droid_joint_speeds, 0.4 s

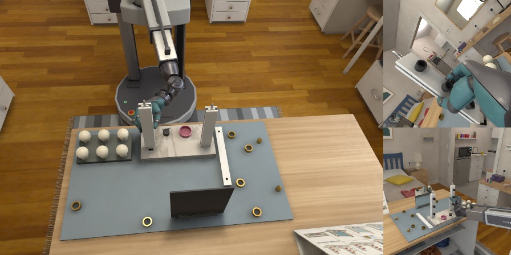R joints -14 73 124 74 50 21, 801 41 192, 100 6 0, 6 -100 4, 33, tips 15 19 122, 21 67 123, 4 66 123, -12 67 120, -28 66 108. Torso joints 638. Base. Camera 1336 146 973, -56 6 -83, 4 100 5

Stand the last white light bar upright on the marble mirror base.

[0.00, -0.01, 0.005, -0.01, 0.00, 0.01, 0.80, 0.000, 0.000, 0.000, 0.000, 0.000, 0.000, 0.000, 0.000, 0.000, 0.000, 0.000, 0.000, 0.000, 0.000, 0.000, 0.000, 0.000, 0.000, 0.000]
